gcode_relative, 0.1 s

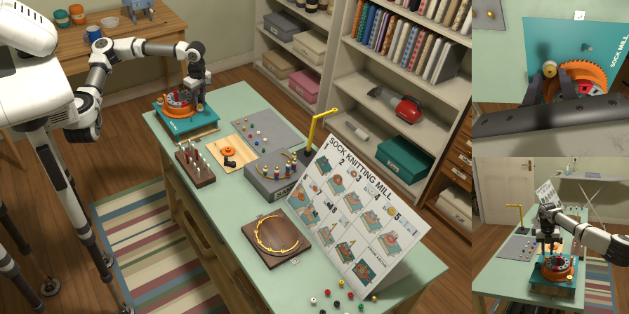R 719 69 127, 0 0 -100, -96 -28 0, 29. Base. Camera 179 -1167 1083, 36 62 -69, 86 -50 0

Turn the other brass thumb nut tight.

G91 G1 X-0.4 Y0.4 Z0.2 A0.1 B0.3 C11.8 S29.4
